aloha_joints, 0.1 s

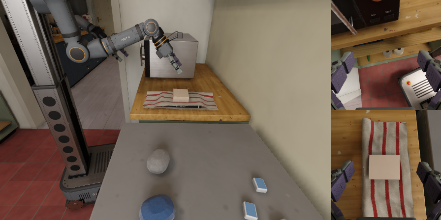R joints 1 -8 111 -18 -73 -167, 552 -228 1034, 60 -19 -78, -29 -96 1, 106. L joints -64 48 135 -11 -22 36, 296 226 986, 69 -25 -68, -40 -91 -7, 106. Torso joints 894. Camera 282 -965 1273, 22 83 -52, 97 -24 3
[-1.119, 0.842, 2.363, -0.199, -0.381, 0.631, 1.00, 0.010, -0.148, 1.935, -0.320, -1.279, -2.909, 1.00, 0.894]

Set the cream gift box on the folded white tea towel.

done
